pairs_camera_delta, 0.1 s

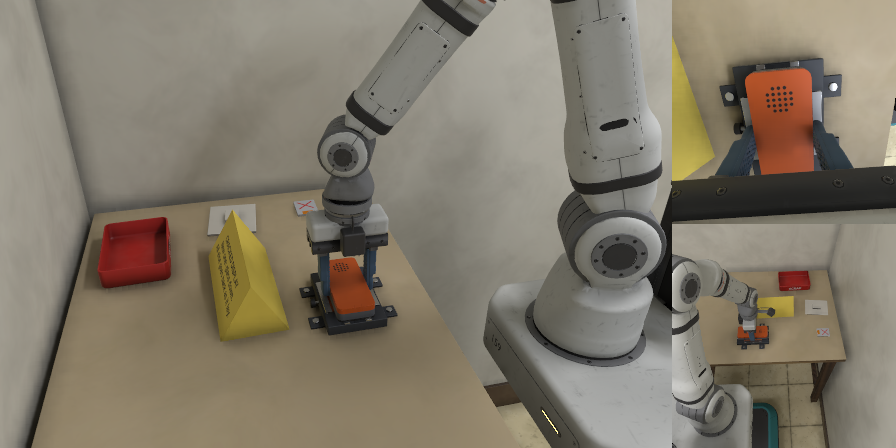R 16 90 886, 1 87 50, 98 -11 18, 55. Base. Camera 558, -1 -87 -50

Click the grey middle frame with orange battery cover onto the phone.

position x=+0 y=-1 z=-1 rotation rx=+0.0 ry=-0.4 rz=-0.2 grip=+15 | base forward=+0 left=+0 turn_left=+0.0
